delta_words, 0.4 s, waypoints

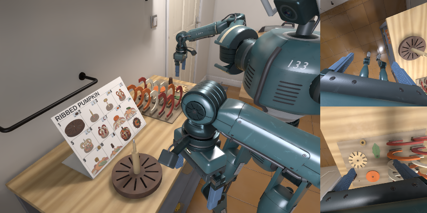R 124 522 1218, 0 100 -1, -40 -1 -92, 110. L 72 392 298, 0 100 0, -49 0 87, 110. Base. Camera 719, 0 54 84, 100 1 0

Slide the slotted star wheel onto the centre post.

R right 28 down 55 away 86 ccw 2 L right 0 B500500500
